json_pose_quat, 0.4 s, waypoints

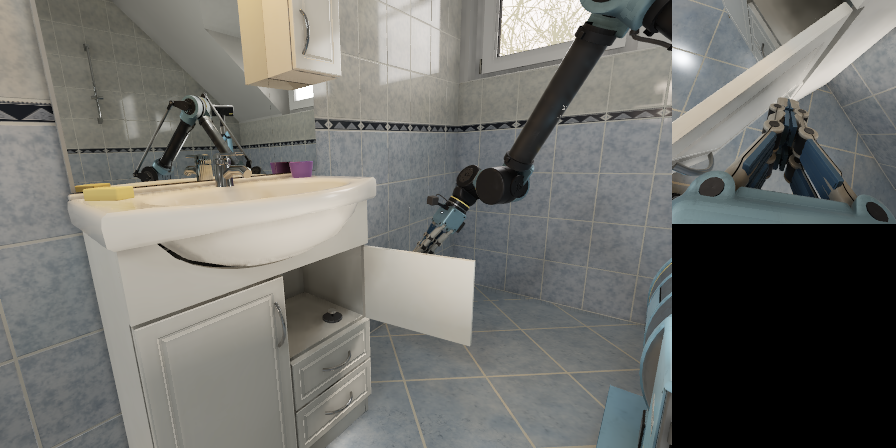R 64 -719 227, 42 -41 -81, -68 -73 2, 0. Camera 914 -237 532, -69 -69 -21, -70 72 -4
{"arm": {"position": [0.064, -0.719, 0.227], "rotation": [0.122, 0.887, -0.343, 0.285], "gripper": 0.000}}

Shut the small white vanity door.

{"arm": {"position": [0.111, -0.705, 0.168], "rotation": [0.116, 0.890, -0.342, 0.280]}}
